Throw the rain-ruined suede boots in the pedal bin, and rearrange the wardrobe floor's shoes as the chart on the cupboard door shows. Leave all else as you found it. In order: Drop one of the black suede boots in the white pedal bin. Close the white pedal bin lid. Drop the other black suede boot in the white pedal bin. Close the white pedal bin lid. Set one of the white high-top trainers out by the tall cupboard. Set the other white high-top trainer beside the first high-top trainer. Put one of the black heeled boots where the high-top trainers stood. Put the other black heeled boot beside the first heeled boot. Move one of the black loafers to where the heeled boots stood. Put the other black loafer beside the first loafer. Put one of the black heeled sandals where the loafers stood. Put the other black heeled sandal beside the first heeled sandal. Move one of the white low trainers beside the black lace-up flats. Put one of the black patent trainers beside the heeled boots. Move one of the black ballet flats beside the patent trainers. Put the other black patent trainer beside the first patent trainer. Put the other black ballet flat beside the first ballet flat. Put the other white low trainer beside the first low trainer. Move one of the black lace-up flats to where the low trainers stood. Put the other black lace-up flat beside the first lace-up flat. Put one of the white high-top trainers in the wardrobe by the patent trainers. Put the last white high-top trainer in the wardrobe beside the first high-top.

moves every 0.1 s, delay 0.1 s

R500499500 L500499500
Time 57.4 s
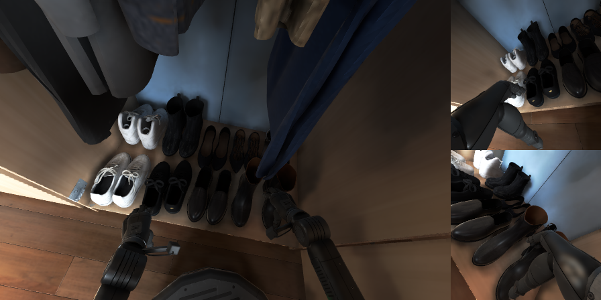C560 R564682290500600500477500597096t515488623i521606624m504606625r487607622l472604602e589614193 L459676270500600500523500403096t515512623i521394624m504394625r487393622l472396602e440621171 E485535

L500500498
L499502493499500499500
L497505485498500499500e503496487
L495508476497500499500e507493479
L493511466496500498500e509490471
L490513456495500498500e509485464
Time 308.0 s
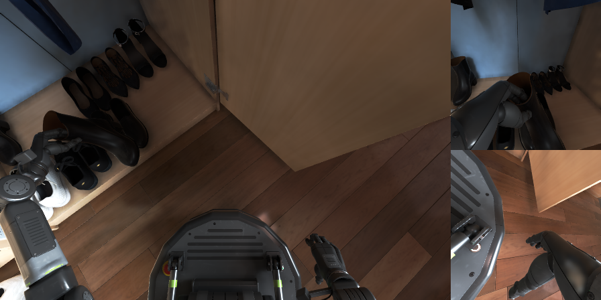C577 R573675200513593466499534594096t515488623i521604625m504606625r487606622l472602604e572569135 L381648294541578548572505431001t513459624i524443624m504443624r490457555l478458551e422613188 E500546

L497497500
hold
hold
hold
hold
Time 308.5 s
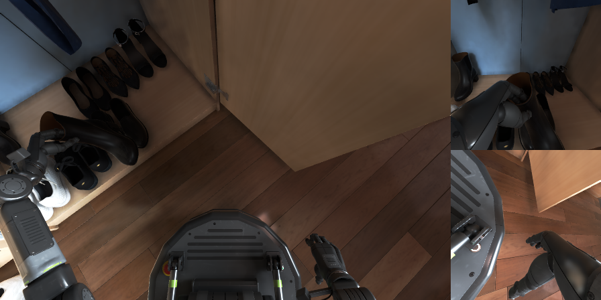C577 R573675200513593466499534594096t515488623i521604625m504606625r487606622l472602604e572569135 L380648294542576549574503432001t513459624i524443624m503443624r490457555l478458551e422613189 E500546

hold
L501496500
hold
hold
Li497517491
hold
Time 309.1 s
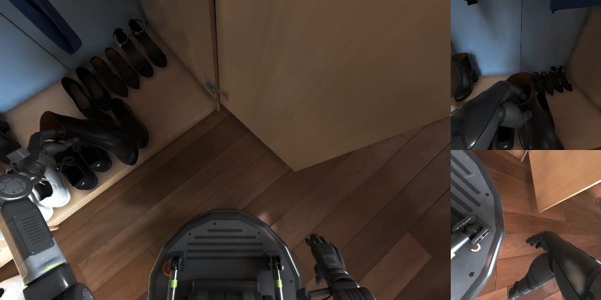C577 R573675200513593466499534594096t515488623i521604625m504606625r487606622l472602604e572569135 L380648294542577549573503432001t513459624i524443624m503443624r490457555l478458551e422613189 E500546

B501501501
B506505503
B514511508
B523518513
B531525518
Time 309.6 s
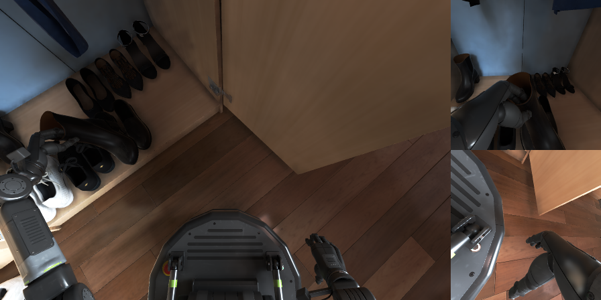C576 R573675200513593467498534594096t515488623i521604625m504606625r487606622l472602604e573570134 L380647294542576549574503432001t513459624i524443624m503443624r490457555l478458551e422614189 E500546

B538531522
Lt504466482i496518492m501517491 B544536526
B548539528
Lt504466481i495518491m499515492 B550542530
Lm496511495 B552543531
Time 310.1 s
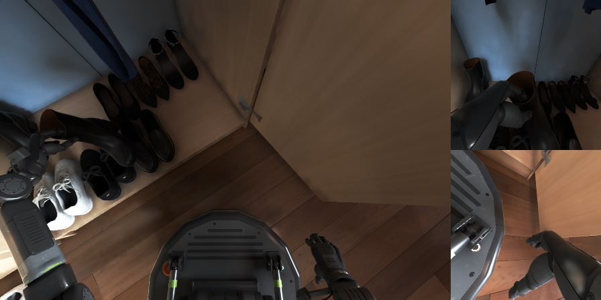C577 R573675200513593466498534594096t515488623i521604625m504606625r487606622l472602604e574569131 L380647294542577549574503432000t514459624i525444624m510444624r490457555l478458551e424613187 E500546

Lm497512494 B551543531
Lt506467482i504515494m500515492 B550542530
B547539528
B543534525
Li499517491 B537529522
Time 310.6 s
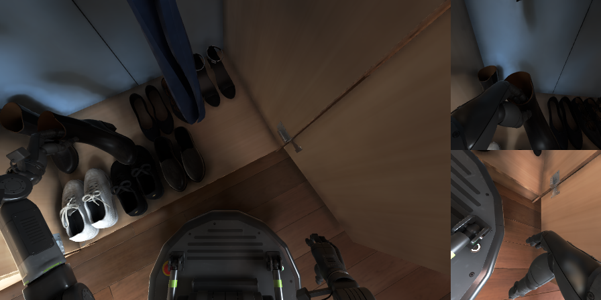C577 R574674200513593466499534594096t515488623i521604625m504606625r487606622l472602604e574569132 L380648294542576549574503432000t513458623i522443624m505443625r490457555l478458551e424613187 E500546

B530524518
B522518513
B514512508
hold
hold
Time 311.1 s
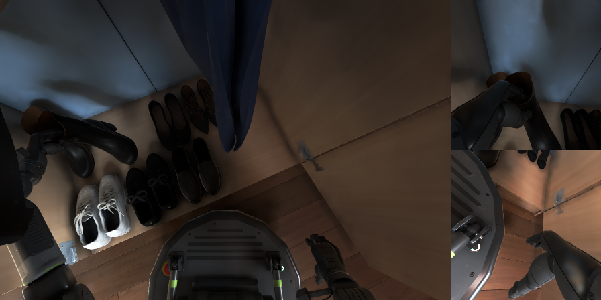C577 R574674199513593466499534594096t515488623i521604625m504606625r487606622l472602604e573569134 L381648293542576549573503432000t514458624i522443623m505444625r490457555l478458551e422613188 E500546

hold
hold
hold
hold
hold
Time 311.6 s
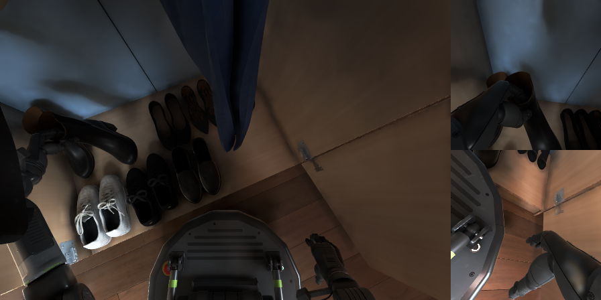C577 R573675200513593466499534594096t515488623i521604625m504606625r487606622l472602604e572569135 L380648294542576549573503432000t514458624i522443623m505444625r490457555l478458551e422613189 E500546

L500498500
L499500503500502503500
L497502506498504506500
L495504509497506508500
L494505511497507510500
L493507513497508513500
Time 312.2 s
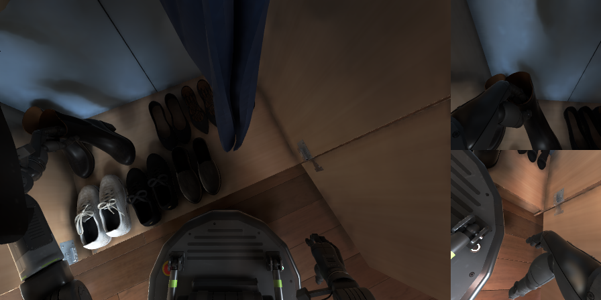C577 R573675200513593466499534594096t515488623i521604625m504606625r487606622l472602604e572570135 L379650296539581544569506428000t514458624i522443623m505444625r490457555l478458551e419613191 E500546

L492507513496509514500
L490507513495509514500
L488507511495509515500
L487506511496509514500
L486505511496509514500
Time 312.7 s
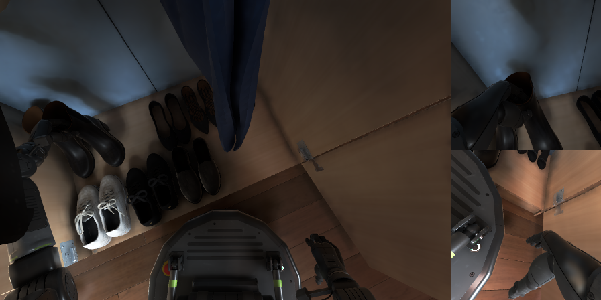C577 R573675200513593466499534594096t515488623i521604625m504606625r487606622l472602604e572569135 L373656302523592531554514417000t514458624i523443623m505444625r490457555l478458551e410611198 E500546

L487506512496509512500
L488508512497508510500
L490511511498507507500t505466481i498516493m500516491
L492514510499505505500
L494515507500503503500
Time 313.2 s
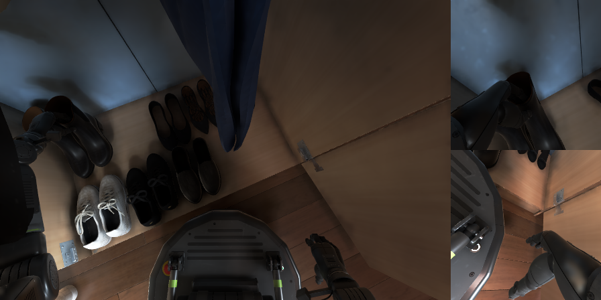C577 R573675200513593466499534594096t515488623i521604625m504606625r487606622l472602604e572569135 L366662308509597522537517409000t514458624i523443623m505443625r490457555l478458551e403607206 E500546

L497515504
L499512501501501501500
L500509500500501501500t503473487i497513495m500513493
L500503499t501491497i499504499m500505498
L501502498t500501500i501500500m499500500
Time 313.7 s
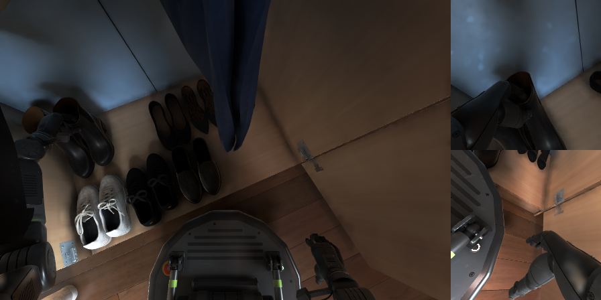C577 R573675200513593466499534594096t515488623i521604625m504606625r487606622l472602604e572569135 L364670311507597521533518407000t515458624i523443624m506443625r490457555l478458551e401606212 E500546

Lt500502500i501499500m499499500
Lt500502500i501499499m500499499
Lt500502500i500499499m500499499
Lt500508500i500495500m500495499r500501501l500501501
Lt500515500i500486501m500489499r500501502l501503503
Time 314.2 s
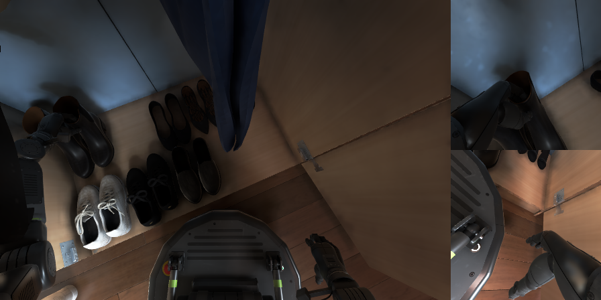C577 R573675200513593466499534594096t515488623i521604625m504606625r487606622l472602604e572570135 L364670311507597521533518407006t515461624i524439624m505439626r490457555l478458551e401607212 E500546

Lt500519500i501477501m501482499r500501505l501503504
Lt500515500i500480500m501488500r500501504l501501505
Li500493500m501495500r500501508l500500504
Li499503501r500501507l500500502
L500497500i500507501r500501508l500500502
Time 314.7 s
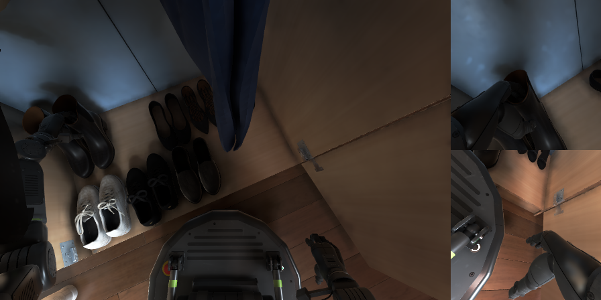C577 R573675200513593466499534594096t515488623i521604625m504606625r487606622l472602604e572569135 L364671311507598521533517407047t515481624i524416625m506423625r490459561l478460556e402607212 E500546

L500491500i500506501r500500505
L500484500l501500502
L500475499
L501467500r500500501
L501462500r500500499e496498492
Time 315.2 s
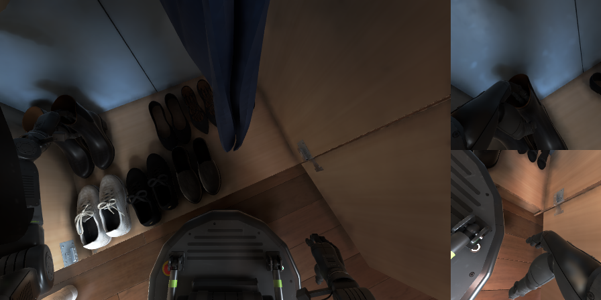C577 R573675200513593466499534594096t515488623i521604625m504606625r487606622l472602604e572569135 L364665310507598521533518407044t515482624i524424626m506424625r490460569l479461559e401606209 E500546

L501461500i500500499r500500498
L500465499
L500470499r500500498
L500483500r500500498
L501493500
